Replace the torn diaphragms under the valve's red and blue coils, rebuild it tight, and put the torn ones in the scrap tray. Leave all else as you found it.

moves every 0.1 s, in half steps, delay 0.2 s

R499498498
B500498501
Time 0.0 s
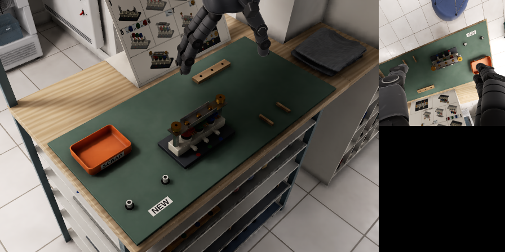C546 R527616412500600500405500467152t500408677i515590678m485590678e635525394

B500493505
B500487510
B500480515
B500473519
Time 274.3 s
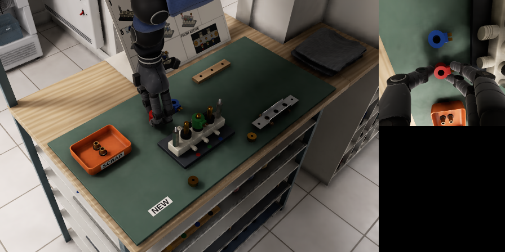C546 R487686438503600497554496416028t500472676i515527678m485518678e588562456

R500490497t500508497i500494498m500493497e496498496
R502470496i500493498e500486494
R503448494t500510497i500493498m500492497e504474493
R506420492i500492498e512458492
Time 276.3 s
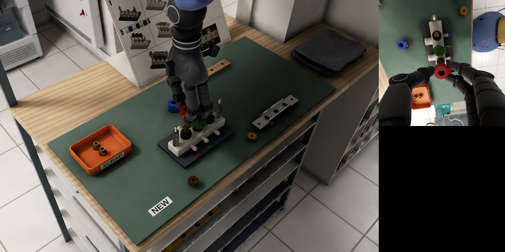C546 R510658413503600497554496416025t500474676i515526678m485517678e604537456

R500560497
R500552497
R500532497
R502510496
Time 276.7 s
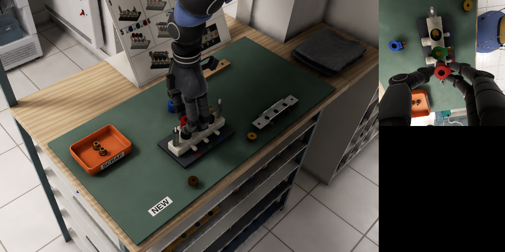C546 R510669413504600497554496416025t500474676i515526678m485517678e602543458

hold
hold
hold
hold
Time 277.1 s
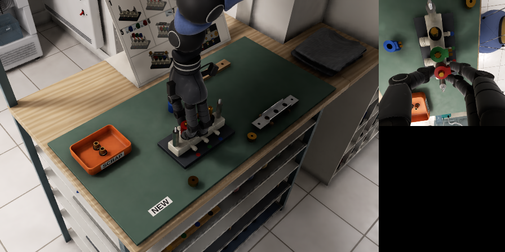C546 R510671413503600497554496416025t500474676i515526678m485517678e601546459

Rt500507498i500494499m500495498
R500496497t500499500i500499500m500499500
Rt500499500i500501500m500502500
Rt500498500i500503500m500503500
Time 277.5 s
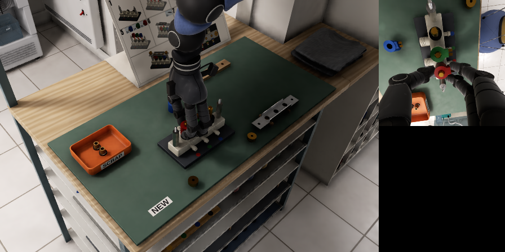C546 R510671413503600497554496416026t500474676i515526678m485517678e601546459

R500496497t500497500i500504500m500504500
Rt500492500i500508500m500512500
Rt500492500i500507500m500515500
Rt500495500i500504500m500512500
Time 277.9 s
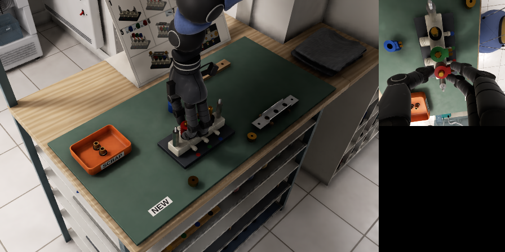C546 R510671413503600497554496416033t500470677i515530678m485521678e601546459

hold
R500486497e504494499
R500470497e509482495
R500452497e511476495
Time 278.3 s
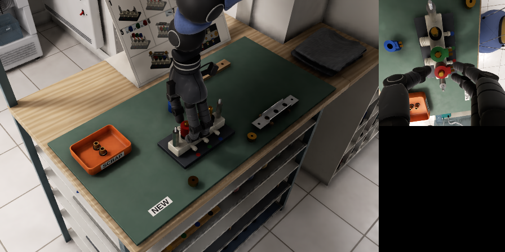C546 R510671413503600497554496416048t500464677i515535678m485534679e601546459

R500442497500500500500e513472493
R497448508e513476496
R494462525e510486499
R487480551e508496503
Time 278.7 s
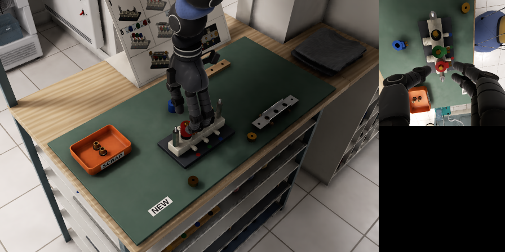C546 R510661413503600497554496416048t500464677i515535678m485535679e603540457

R481488573e507502504
R476494588e503508506
R476500594e498512507
R477516590e491520508
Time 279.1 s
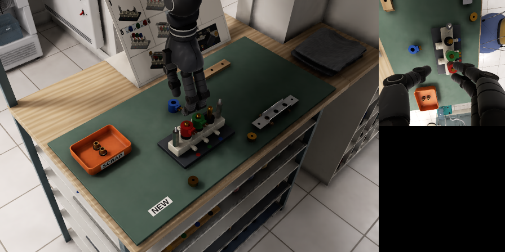C546 R507658423503600497554496416048t500464677i515535678m485535679e606538458

R479536583e484532509
R482558566e480544511
R487572542
R495568521
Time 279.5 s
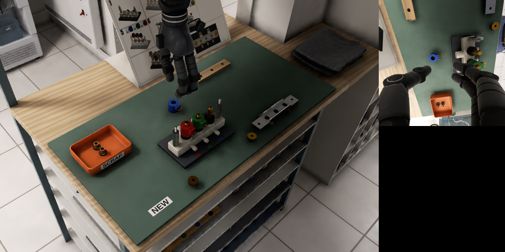C546 R502661443503600496554495416048t500464677i515535678m485535679e605541459

R500552506
R500528497
hold
R500498497
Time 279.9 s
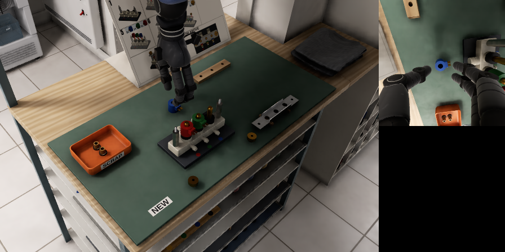C546 R501676450503600497554495416048t500464677i515535678m485535679e602550462

hold
hold
R500506497
R499516499
R499528499
